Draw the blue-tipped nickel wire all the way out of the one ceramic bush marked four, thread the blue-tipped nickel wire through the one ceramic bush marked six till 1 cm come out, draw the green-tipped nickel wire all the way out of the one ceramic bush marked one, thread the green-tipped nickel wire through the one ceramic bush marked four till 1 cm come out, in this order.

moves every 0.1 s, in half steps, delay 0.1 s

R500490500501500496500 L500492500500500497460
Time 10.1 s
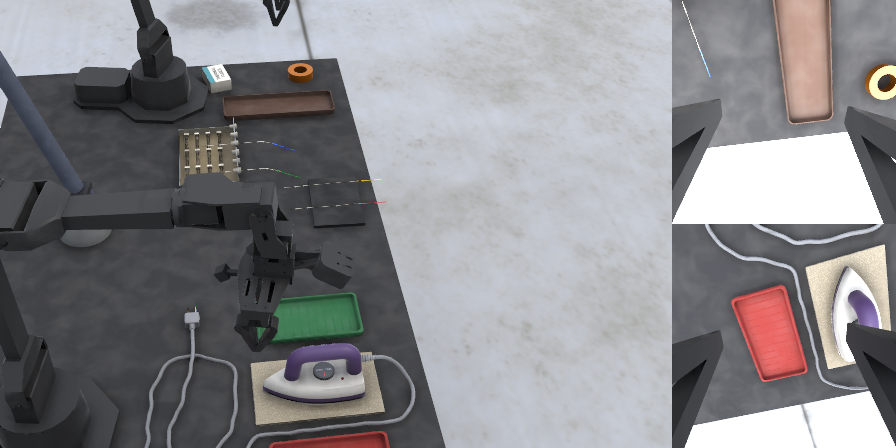C540 R483718459499600500504500600066 L477717678499600500504500600066

R501490516506496499500 L496504488500498500460
R504494542515488506500 L489522468500496507460
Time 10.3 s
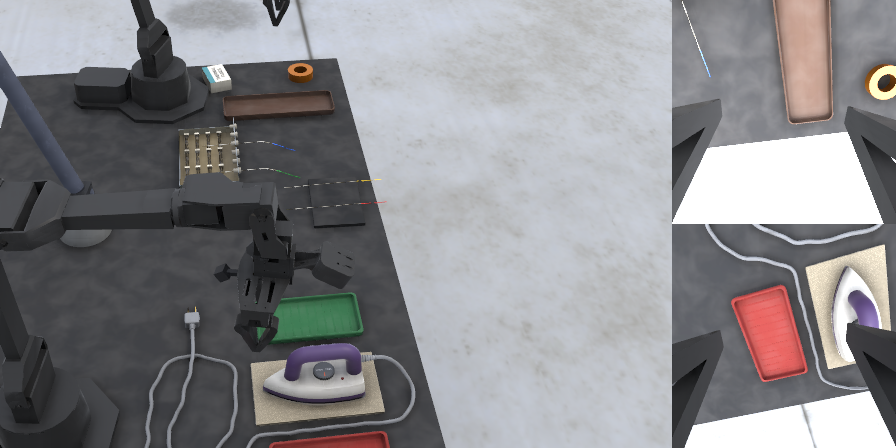C540 R483718459499600500504500600066 L477717678499600500504500600062

R505496577523482509500 L477542442499494512465
R501496609529478511500 L462558422500492514500
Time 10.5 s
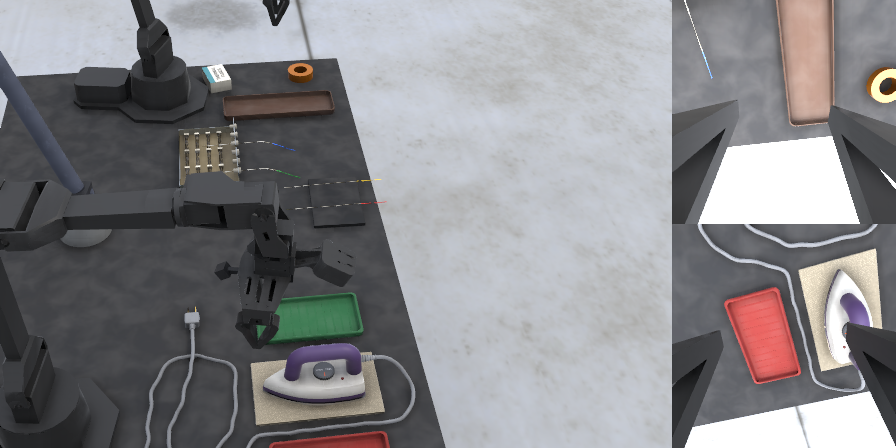C540 R483719462497600504501496600066 L476718676498600500502500600044

R496494630532478510500 L454568409501492513500
R491494641532478510500 L451576407502492511500
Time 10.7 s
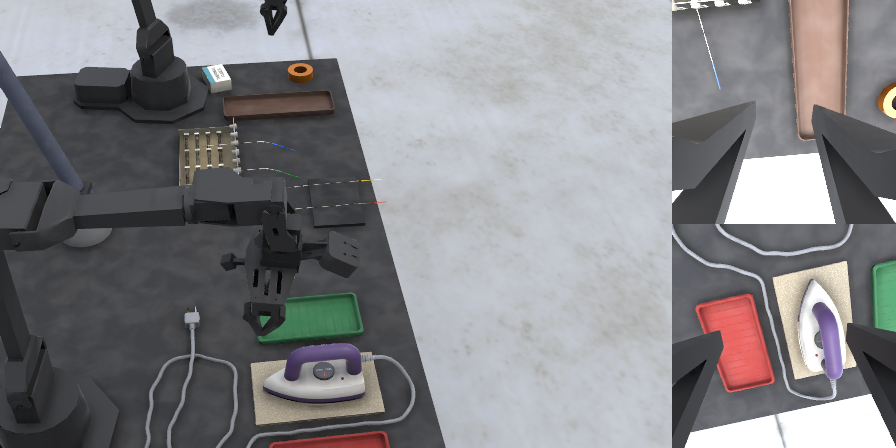C540 R483719470493599511496489599066 L473723670494600500499500600026

R490496645530478509500 L450582408500494510500
R489500647531476508500 L449584413500494510500
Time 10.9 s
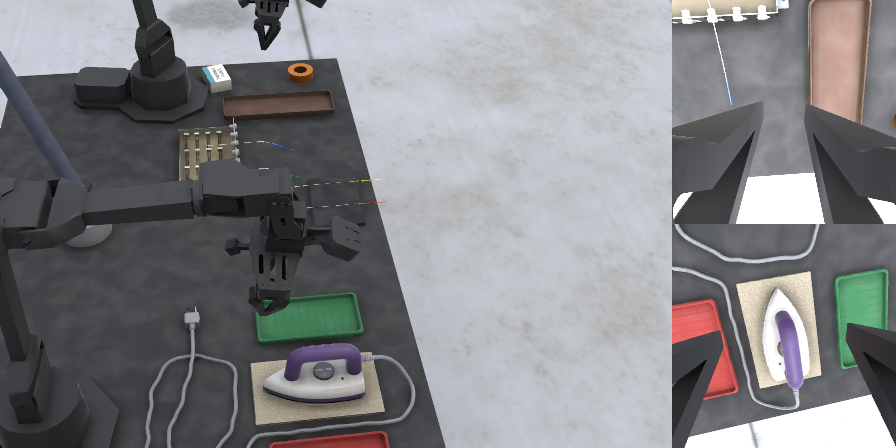C540 R482720483488597521490478597066 L469730662490600501496499600022

R491502648531476508500 L450588415499494512500
R494504647533476506500 L450592418499492512500
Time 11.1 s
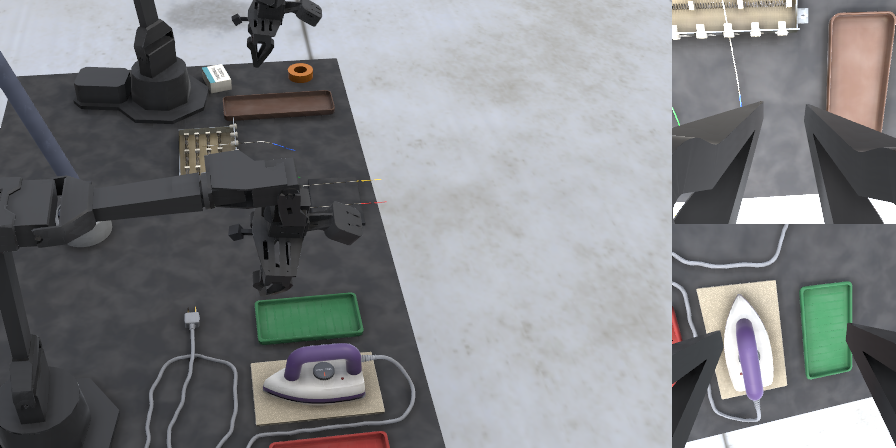C540 R481720492485595526486472595066 L466735657489599501495499600022

R494504647534478507500 L453596428499492512500
R494506647534478507500 L458596441499492509500
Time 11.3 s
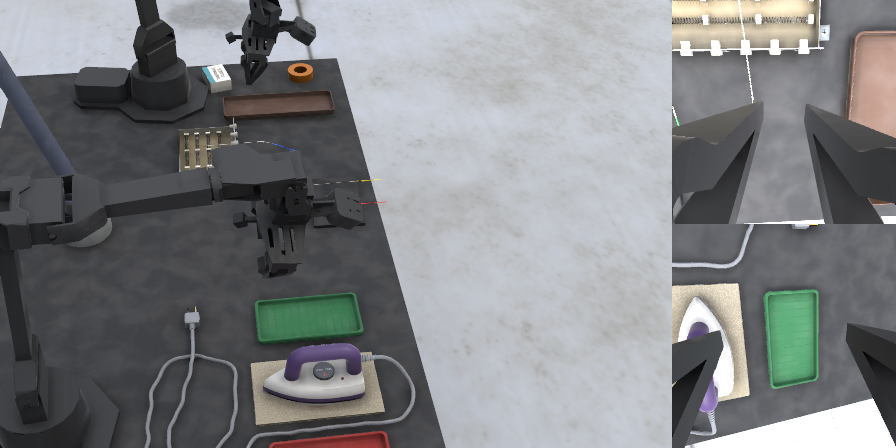C540 R481721502481593532481464591066 L462742651485599500492499600022

R494508647533478509500 L468586458499492509500
R492510643533476509500 L480572473497490510500
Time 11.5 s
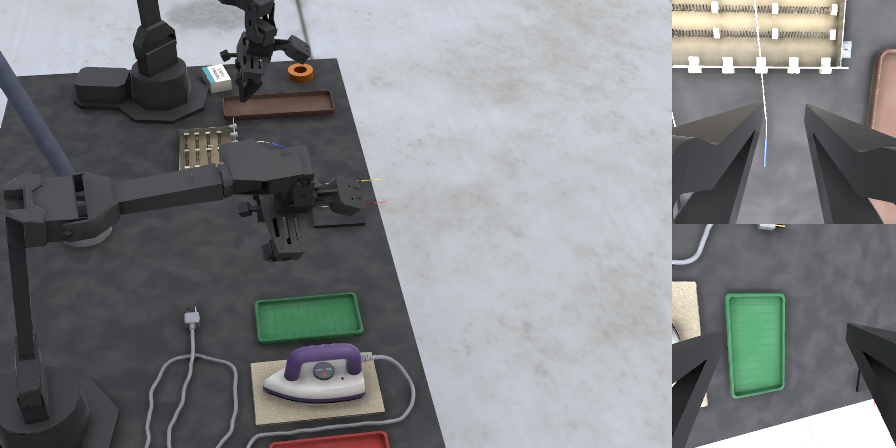C540 R481723513476589539477456587066 L459749646483599500490499599022

R493506617528480505500 L489552487499492509500
R495500577
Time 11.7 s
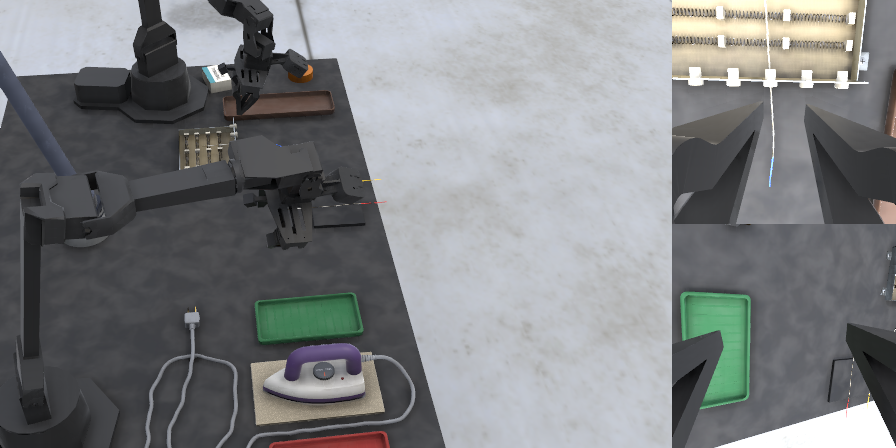C540 R480724524471585544473448581066 L458755644481598499488499599022

L497516498
R502490518507498497500 L498506499
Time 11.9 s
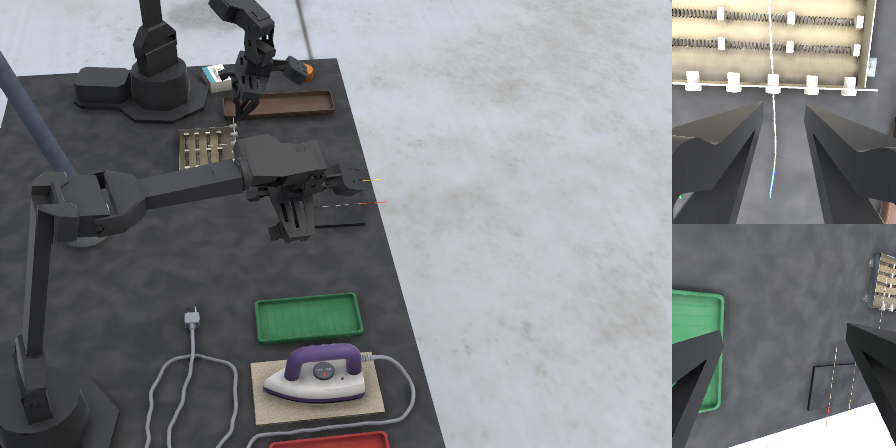C540 R479725529468582547471445578066 L457757644479598499487499599022

hold
R499492533511494498500 L503518500
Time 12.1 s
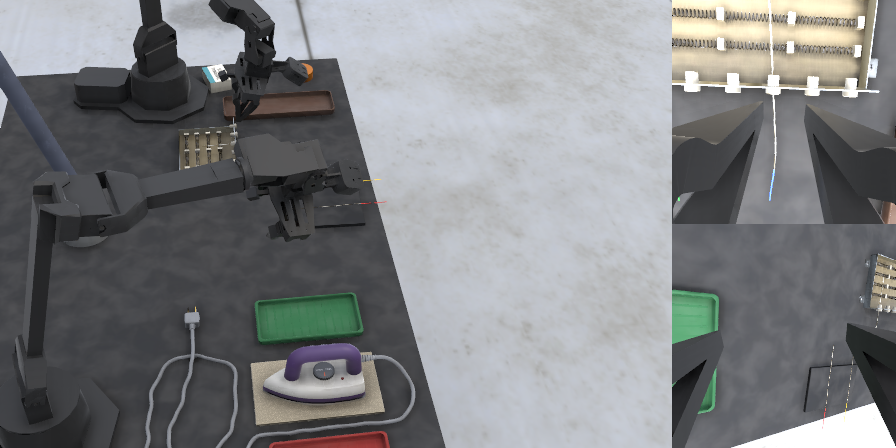C540 R479725530468582547471444578066 L457757644479598499487499599022

R491498572520488502500 L510542500498498499500
R487508608528482505500 L517568500497496498500
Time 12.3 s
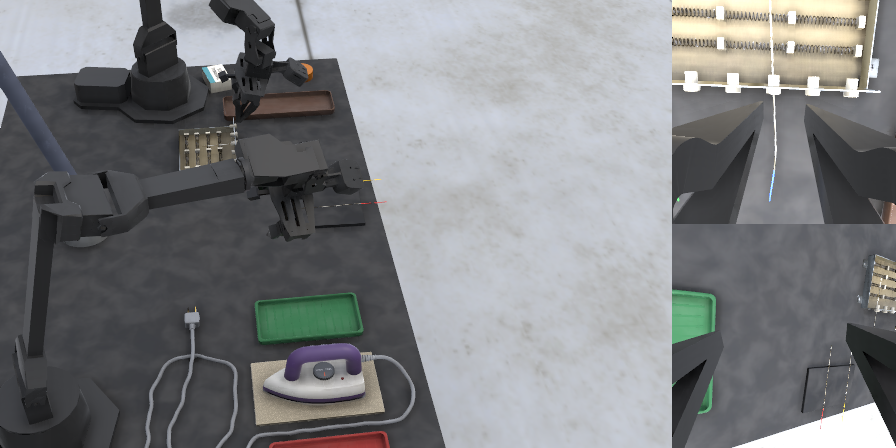C540 R479726533466580549470441575066 L457759644479598499486499599022

R485516629531478508500 L523580499495496497500
R486522637534478507500 L520578499493494495500
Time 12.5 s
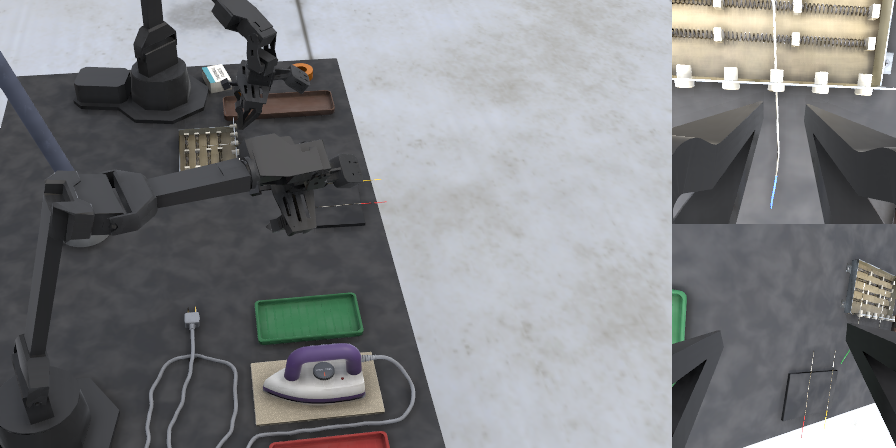C540 R478728542461576553468435569066 L459765644480598497486500599022

R486524637536478508500 L516566499
R490518615530482506500 L510546500495496497500
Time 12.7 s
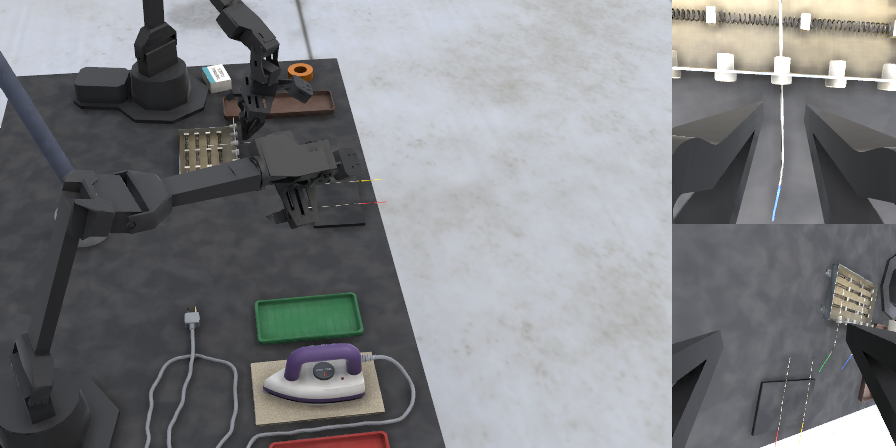C540 R477730550458571556466431563066 L460770644481598496485501599022

R492508577 L507528500
hold
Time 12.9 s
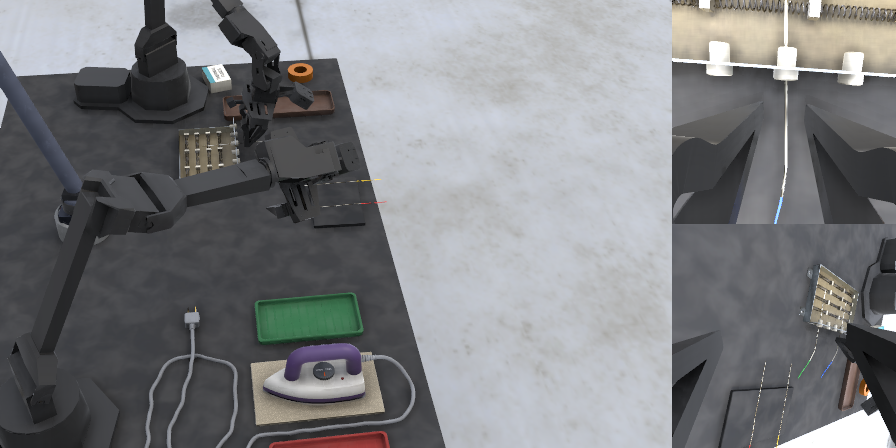C540 R476733558453566558465425556066 L461773643482598495484502599022

hold
R503484510 L500502500500498500478
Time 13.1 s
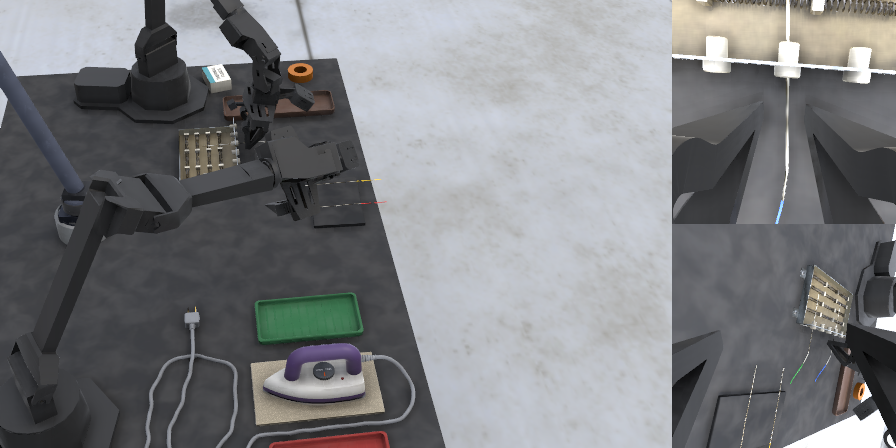C540 R476734561451565559465424555066 L461774643482598494484503599022

hold
hold
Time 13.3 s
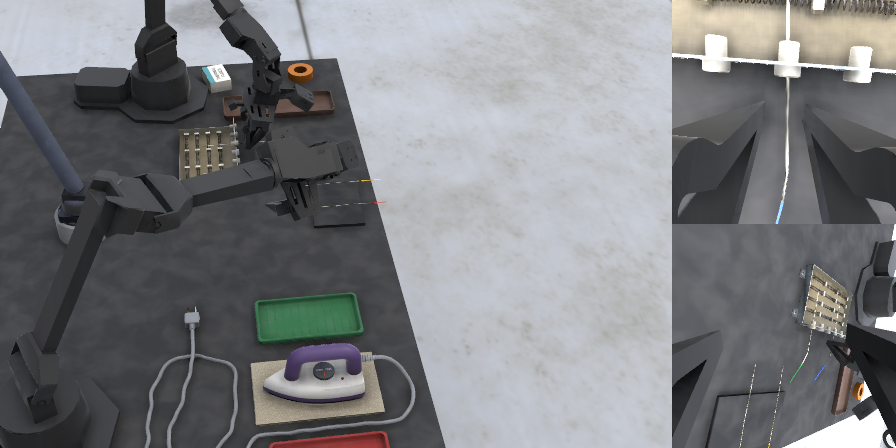C540 R476734561452565559465424555066 L461774643482598494484503599016

hold
hold
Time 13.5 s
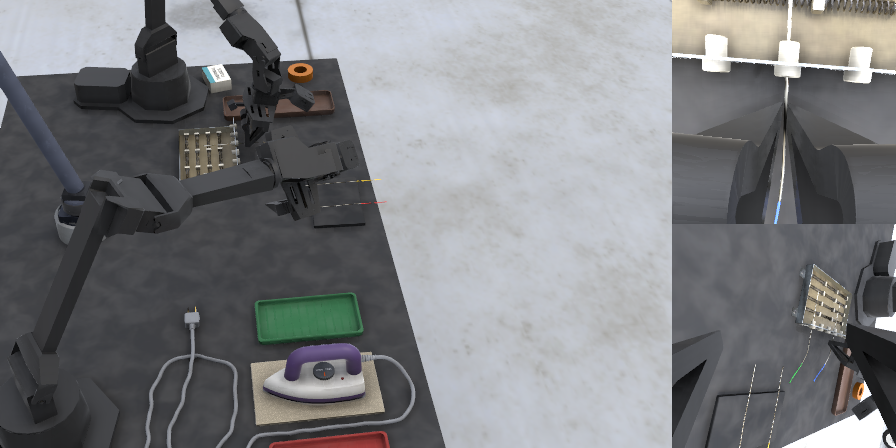C540 R476734561452565559465424555066 L461774643482598494483503599000

R500492532511494498500 L512498501
R496506568520486502500 L529492501500500497500
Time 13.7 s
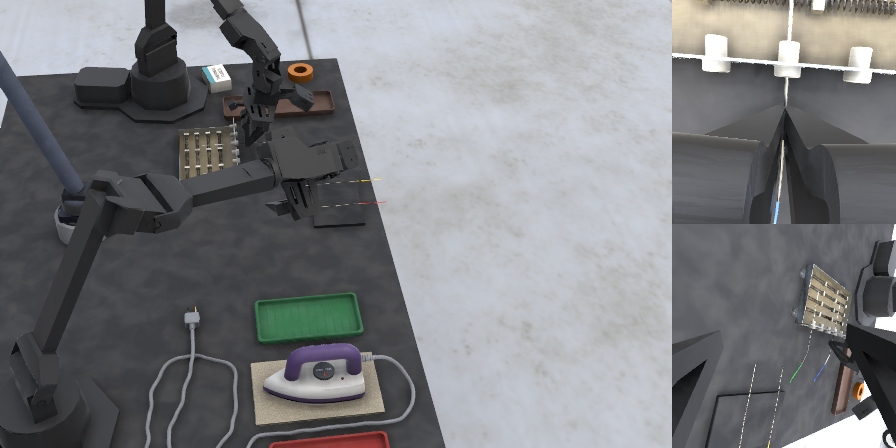C540 R476734561452565559465424555066 L461774643482598494483503599000

R490522601529480508500 L552490503
R486534617532476510500 L574490503
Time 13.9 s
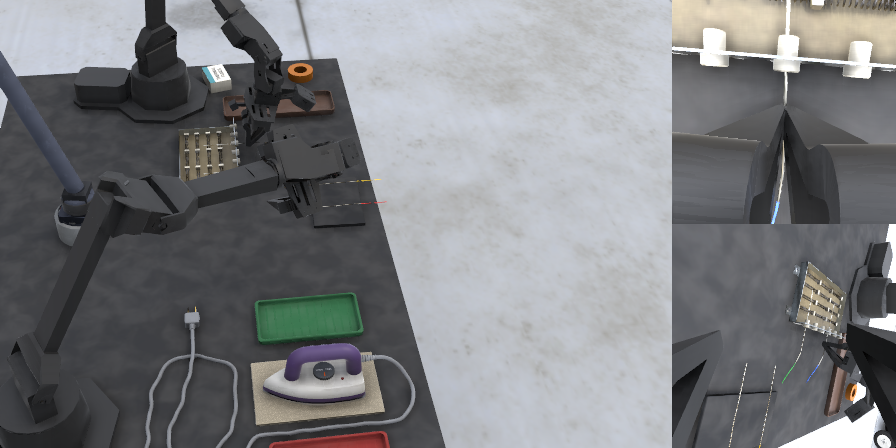C540 R476735566449562560464421550066 L463774644482598495483502599000

R483538618535476510500 L586492507
R482536612535476510500 L592492511
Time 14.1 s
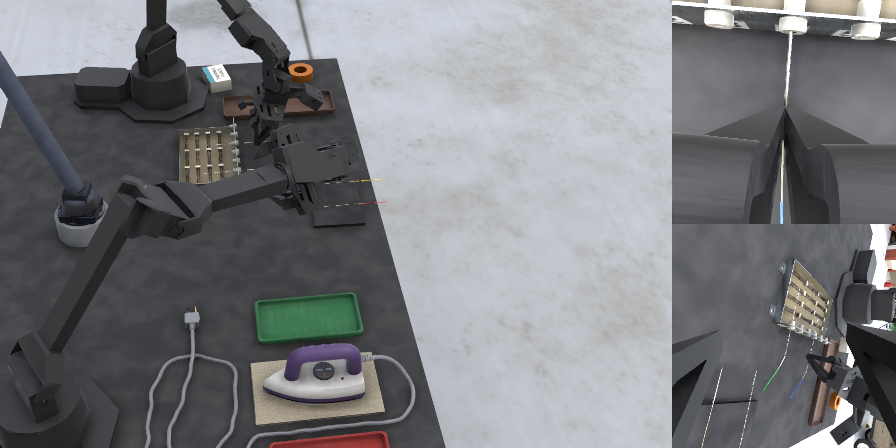C540 R476739575444555561464417542066 L468774644483598495484503599000

R482528595535476510500 L590492512
R484518574535476510500 L584492510
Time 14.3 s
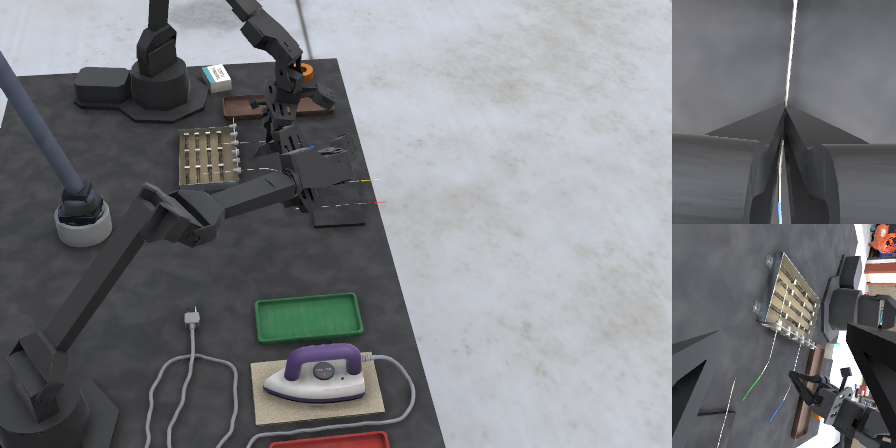C540 R475743583438548562464413532066 L474774645483598495484503599000

R489506551530480506500 L566494507
R494496530522486503500 L544494504
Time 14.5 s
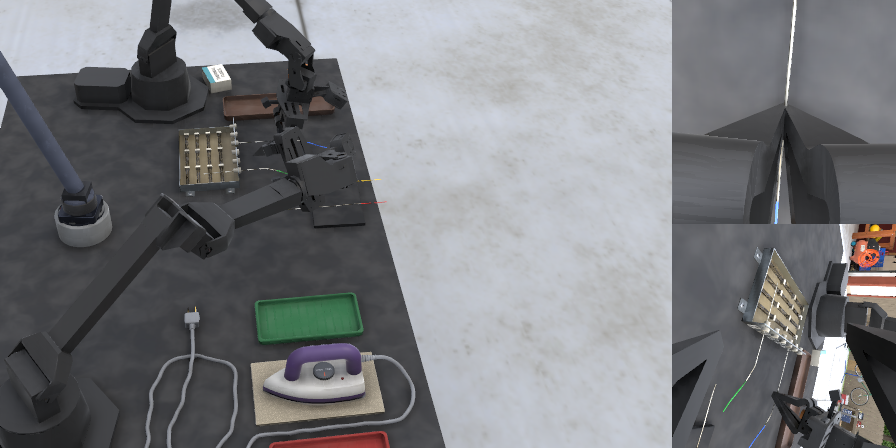C540 R473746589433542562465409523066 L480774646483598495484503599000

hold
hold
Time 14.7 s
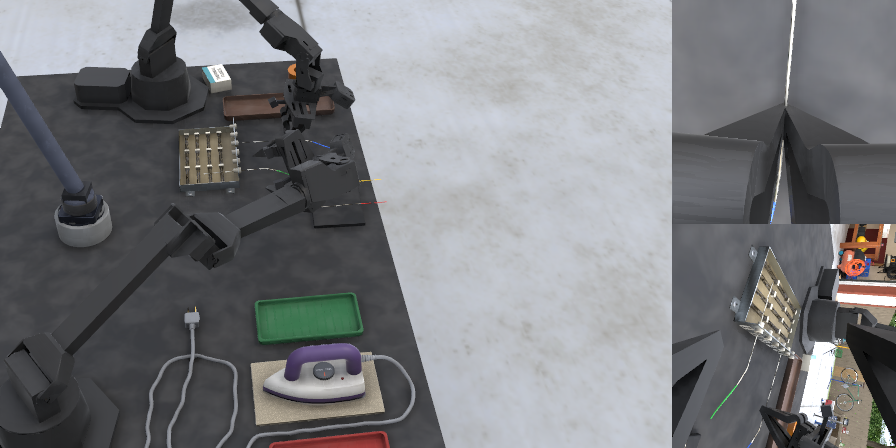C540 R473748591431538561465408518066 L483774646482598494483503599000

hold
hold
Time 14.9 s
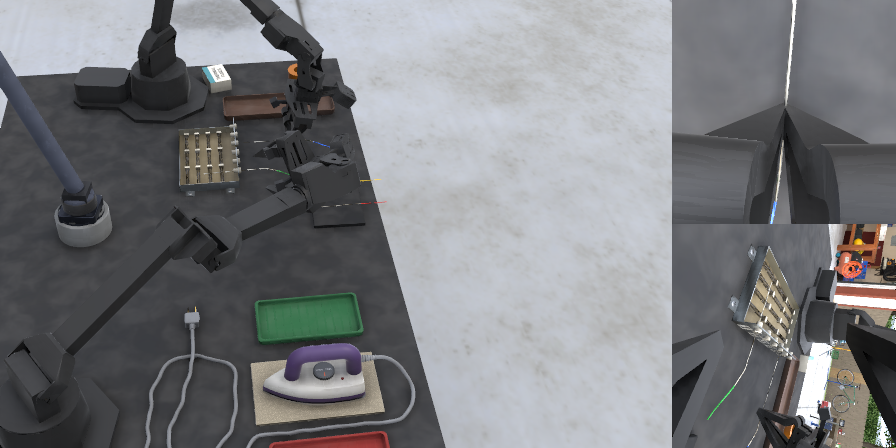C540 R473748591430537561465408517066 L483774646482598494483503599000

hold
hold
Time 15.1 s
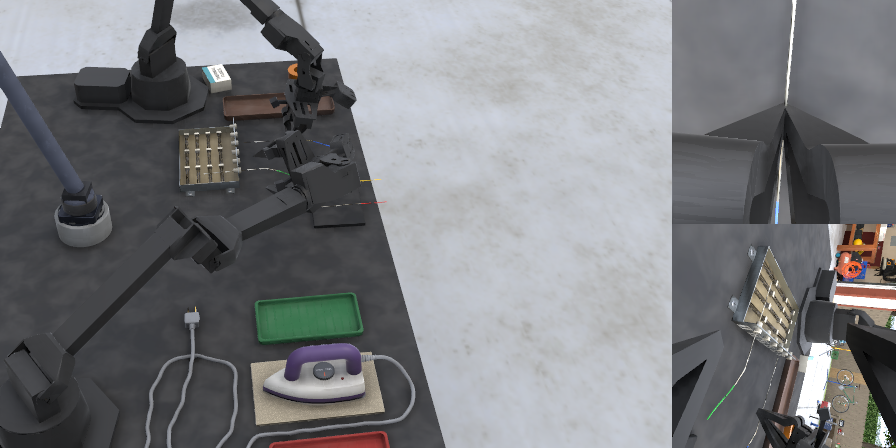C540 R473748591430537561465408517066 L483774646482598494483503599000

hold
hold
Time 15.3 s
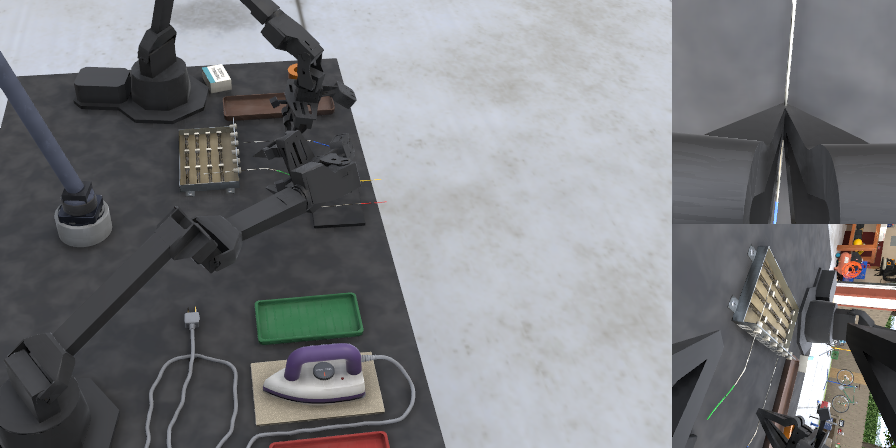C540 R473748591430537561465408516066 L483774646482598494483503599000

hold
hold
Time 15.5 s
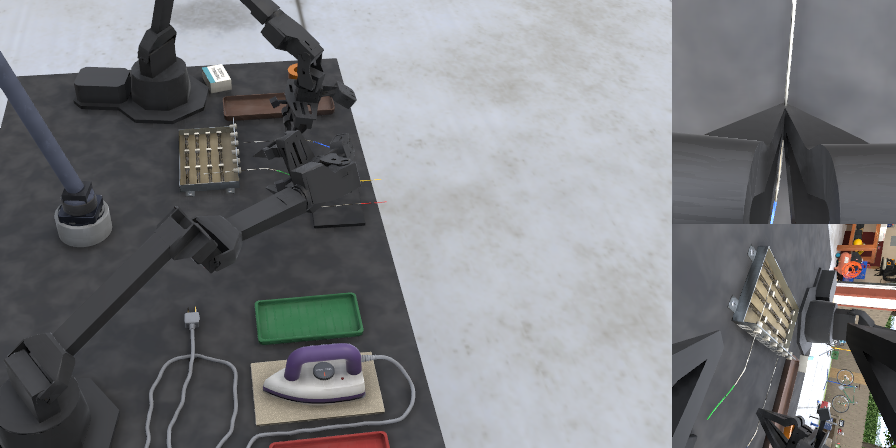C540 R473748591430537561465408516066 L483774646482598494483503599000

hold
hold
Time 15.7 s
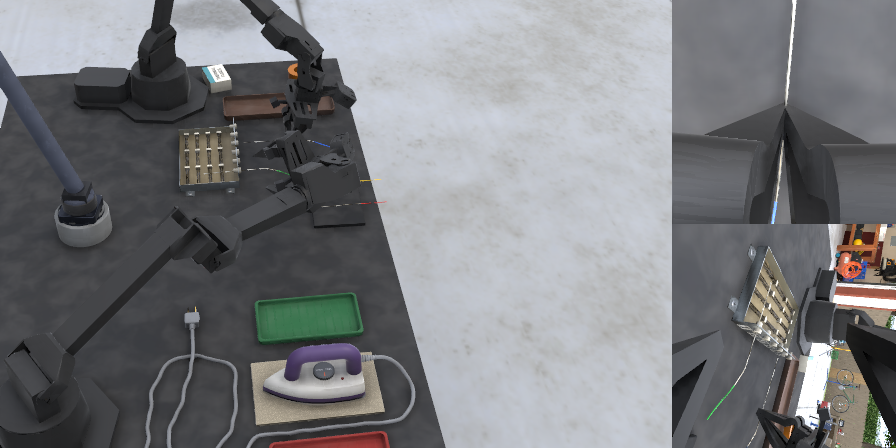C540 R473748591430537561465408516066 L483774646482598494483503599000

hold
hold
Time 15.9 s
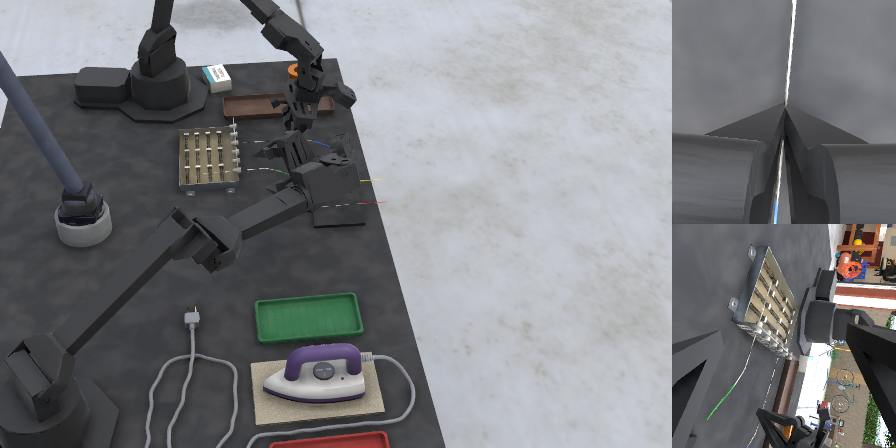C540 R473748591430537561465408516066 L483774646482598494483503599000

hold
hold
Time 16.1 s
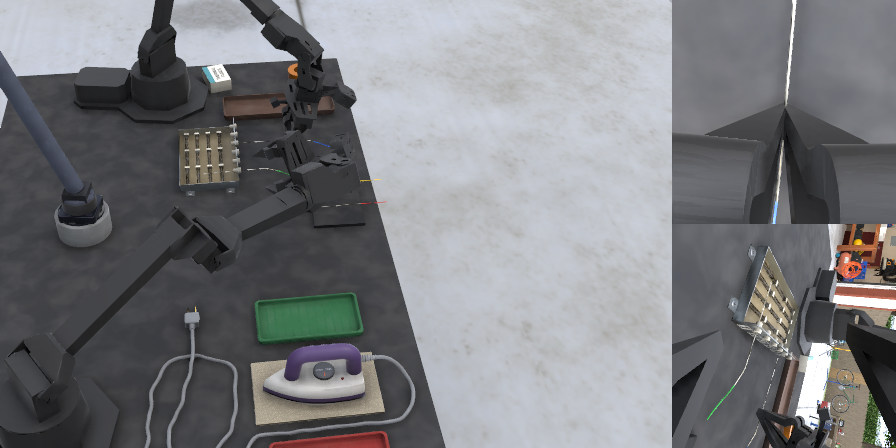C540 R473748591430537561465408516066 L483774646482598494483503599000

L511482523497500493500
L514474546498500489500
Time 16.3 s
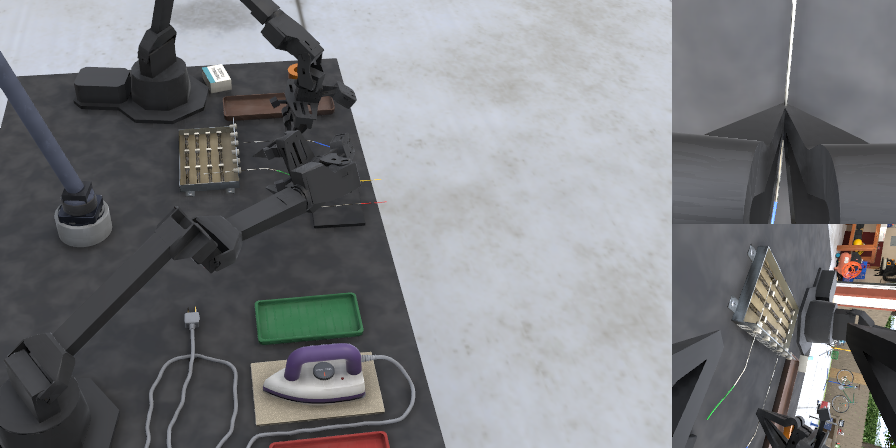C540 R473748591430537561465408516066 L483774646482598494483503599000

L512472572
L512468584498498486500
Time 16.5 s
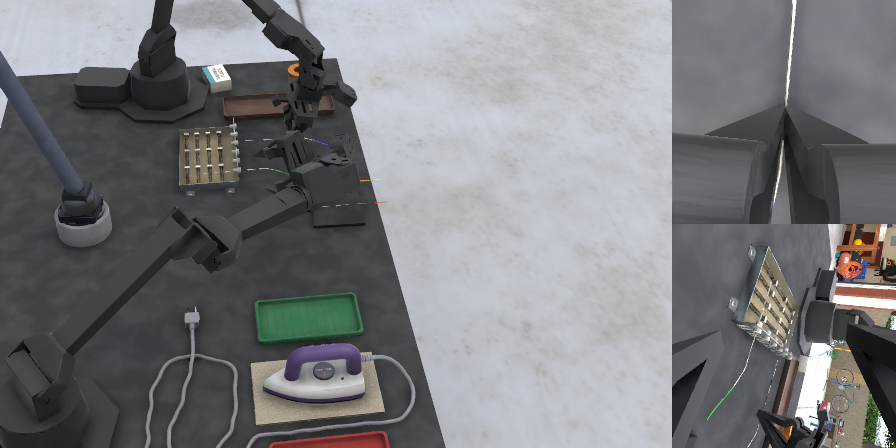C540 R473748591430537561465408516066 L484774650483598495484502599000

L505472577498498486500
L499476560498498486500
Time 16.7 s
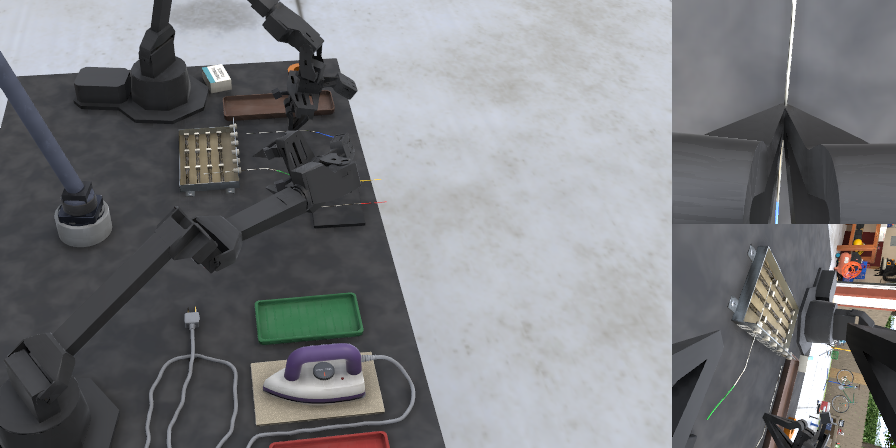C540 R473748591430537561465408516066 L484773656484599495484502599000

L490478535
L488478514497498490500
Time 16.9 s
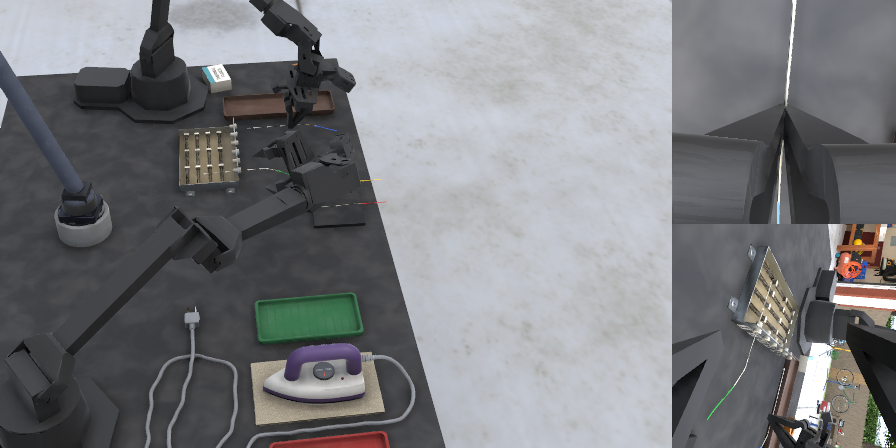C540 R473748591430537561465408516066 L483773661486599495483503599000

L487478501
L491478496
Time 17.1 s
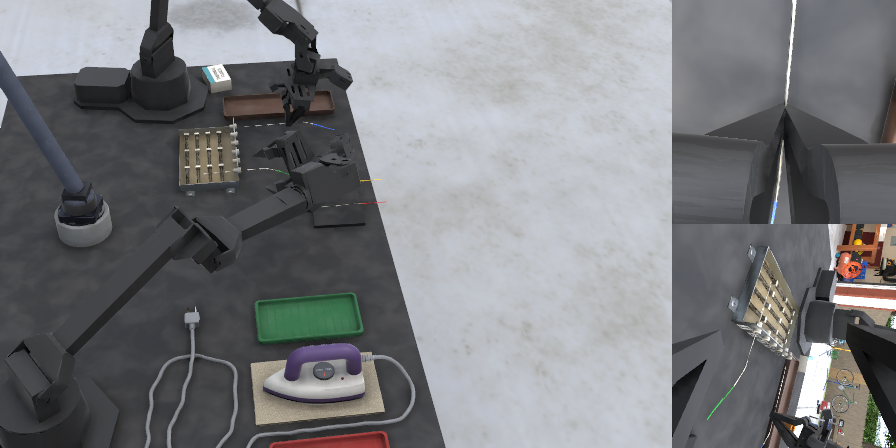C540 R473748591430537561465408516066 L482773662486599495483503598000

L495478494
hold
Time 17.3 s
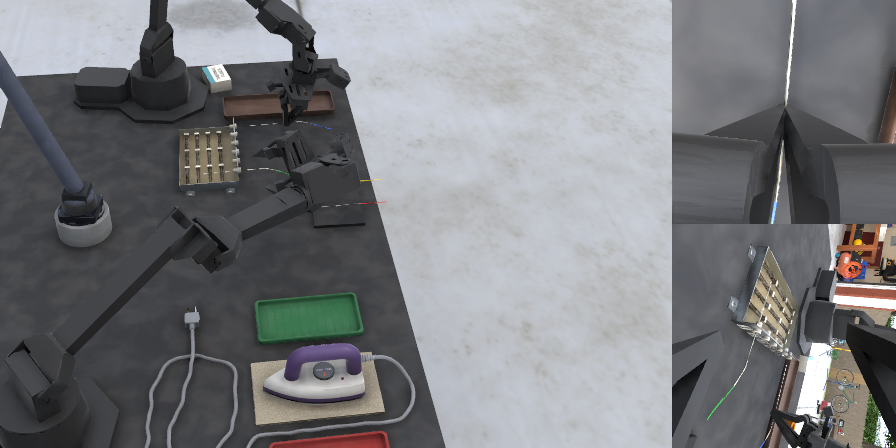C540 R473748591430537561465408516066 L481773662486599495482503598000

hold
hold
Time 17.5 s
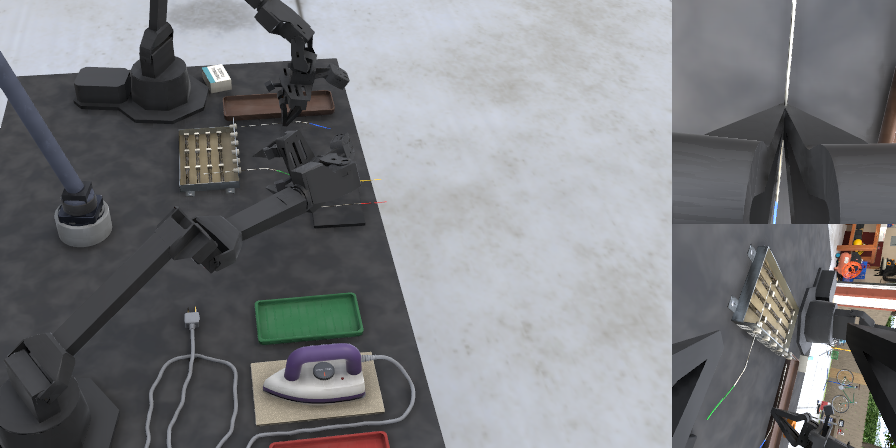C540 R473748591430537561465408516066 L481773662486599495482503598000

hold
hold
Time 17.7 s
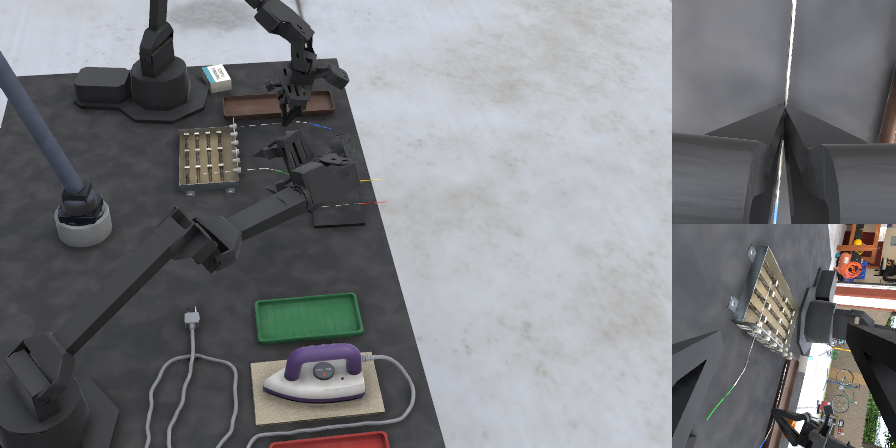C540 R473748591430537561465408516066 L481773662486599495482503598000

hold
L499478494
L495478497497502493500
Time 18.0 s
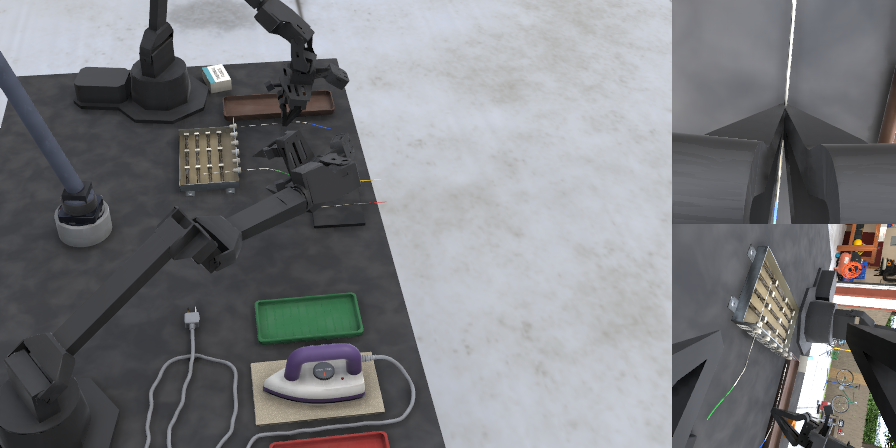C540 R473748591430537561465408516066 L480773662486599495482503598000

L492478494
L492478494
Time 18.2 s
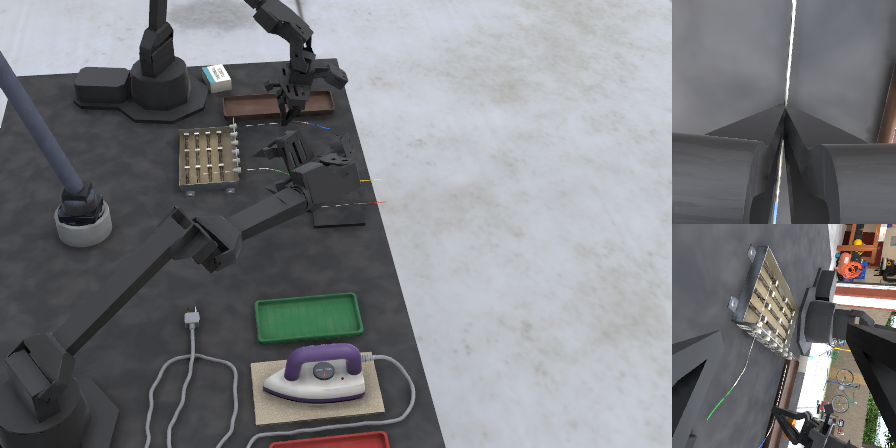C540 R473748591430537561465408516066 L480773662486599495483503598000

L490478493
L490478493496504492500
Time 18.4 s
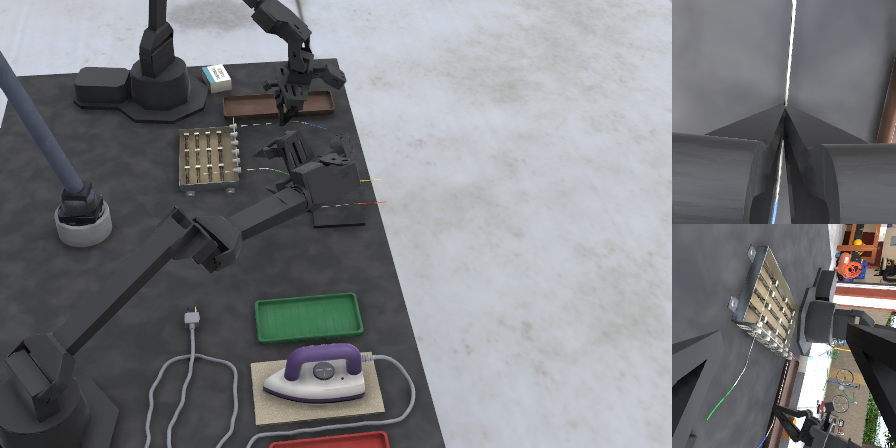C540 R473748591430537561465408516066 L479773662486599495483502599000

L491478491
L491478491496504492500
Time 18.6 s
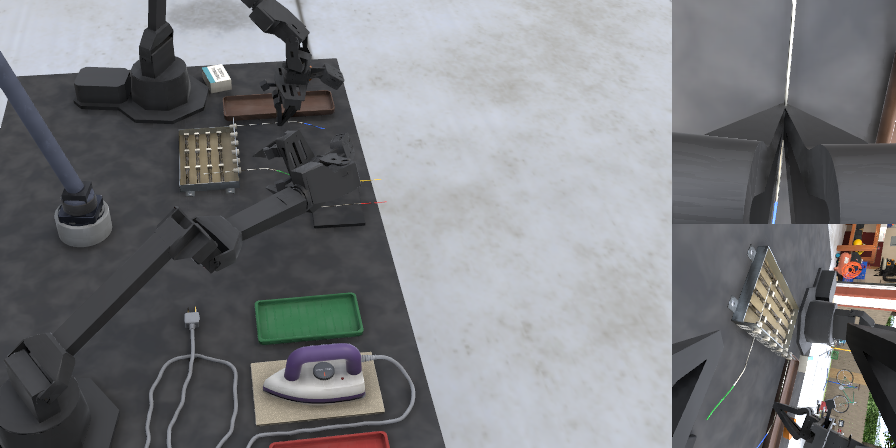C540 R473748591430537561465408516066 L478773662486599495484503599000

hold
hold
